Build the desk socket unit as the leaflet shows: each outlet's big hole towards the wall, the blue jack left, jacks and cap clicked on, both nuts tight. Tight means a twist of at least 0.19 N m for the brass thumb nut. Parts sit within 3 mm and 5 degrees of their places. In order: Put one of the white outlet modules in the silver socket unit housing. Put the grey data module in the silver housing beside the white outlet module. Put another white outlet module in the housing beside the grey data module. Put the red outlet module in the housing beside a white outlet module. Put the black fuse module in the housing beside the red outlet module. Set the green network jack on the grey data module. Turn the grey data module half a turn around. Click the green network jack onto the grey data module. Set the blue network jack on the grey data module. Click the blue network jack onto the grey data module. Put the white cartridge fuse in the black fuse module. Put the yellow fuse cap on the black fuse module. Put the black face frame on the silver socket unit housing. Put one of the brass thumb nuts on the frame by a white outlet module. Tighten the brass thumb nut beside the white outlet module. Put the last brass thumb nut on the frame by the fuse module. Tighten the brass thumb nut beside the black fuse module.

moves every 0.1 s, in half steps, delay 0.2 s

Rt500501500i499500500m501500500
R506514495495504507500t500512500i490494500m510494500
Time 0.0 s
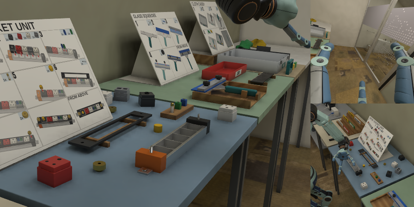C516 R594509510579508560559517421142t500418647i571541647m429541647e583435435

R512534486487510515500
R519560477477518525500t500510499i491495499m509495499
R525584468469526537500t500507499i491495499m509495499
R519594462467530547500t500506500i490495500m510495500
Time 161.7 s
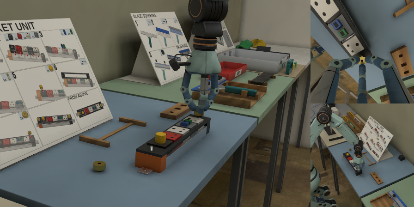C516 R532571499500600500518499598015t500485646i513510648m487508646e562445448

R498510499500622503500i500499500
R497510500502622501500
R497510500500618500500i499499499
R499510502500618500500t500499501i499498499
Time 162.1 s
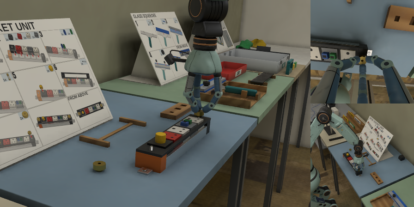C516 R532571499500600500589500547015t500486646i514510648m488509647e562445448

R499510502502620501500t500498501m497498502
R499510502502620501500m497498501
R499510502502612501500i499498498m496498501
R499510502500570500500t500498500m496498501
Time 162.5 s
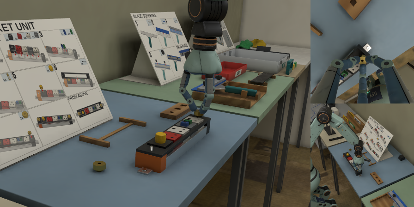C516 R532571499500600500592500461015t500486647i514509647m488509647e562445448

R499510502500528500500
Ri499498499m497498501
R500508500t500497502i498498500
R500506500
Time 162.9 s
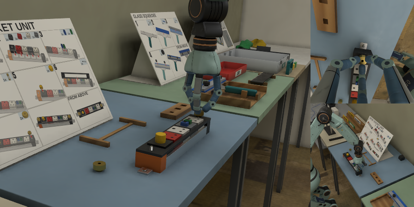C516 R532572499500600500568500426016t500486646i514509646m485508647e562445449

R500500500t500496502i498498500m501499500
R500496500500494500500
R499496502500454500500m502501499
R500498500500414500500t500500501m502501499
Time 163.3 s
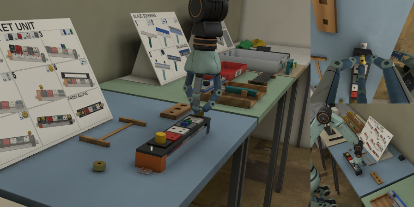C516 R532571499500600500569500428017t500483647i513507646m484506648e562445448

R500498500500396500500t500502499
R500498500500392500500i500499500
R498500499498390499500i501500500
R500502500498392499500i501501500
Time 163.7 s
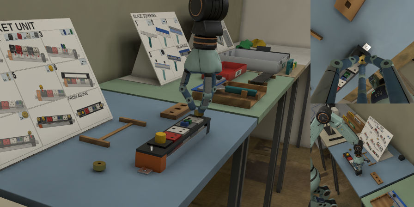C516 R532571499500600500600500493015t500484647i513507646m486507647e562444448

R500500500500392500500
R500500500500390500500
R500500500500392500500
R500500500498392499500
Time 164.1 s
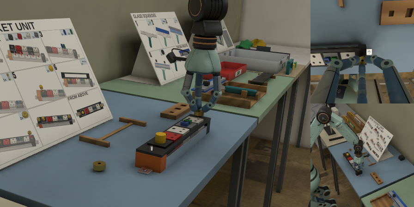C516 R532571499500600500572499569015t500484647i513508646m486507647e562444448

R500500500498390499500
R500502500500392500500
R500500500500392500500
R500500500498390499500
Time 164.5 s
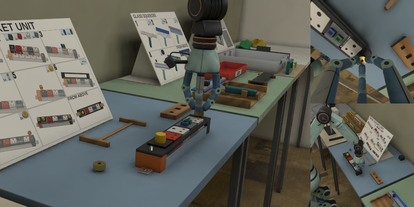C516 R532571499500600501498499600015t500484647i514508646m486507647e562444448

R500500500498390499500
R500500500500390500500
R500500500500392500500
R500500500498392499500
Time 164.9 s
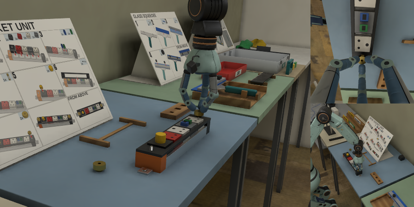C516 R531571499500600500431500573015t500484647i514508646m486507647e562445448

R499500502498390499500
R500500500500392500500
R500500500500392500500
R500500500500390500500
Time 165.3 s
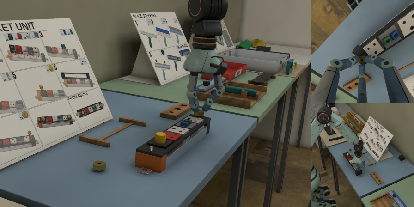C516 R531571499500600500401500489015t500484647i514508646m486507647e562444448

R500500500498390499500
R500500500498390499500
R500500500500390500500
R500500500500392500500
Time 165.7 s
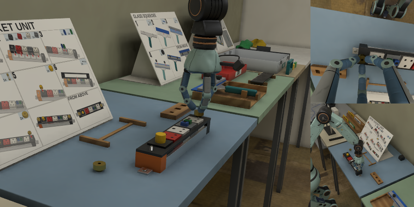C516 R531571499500600500434500425015t500484647i514508646m486507647e562445448

R500500500500390500500
R500502500500400500500
R500508500500438500500
R500512500500480500500
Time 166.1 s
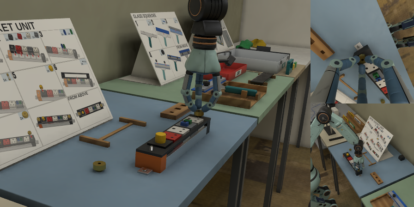C516 R531571499500600500511500401015t500484647i514508646m486507647e562445448

R500510500
Ri500500501
Rm501501500
Ri500500502
R500510500500508500500t500501500m501502500
R500510500500550500500
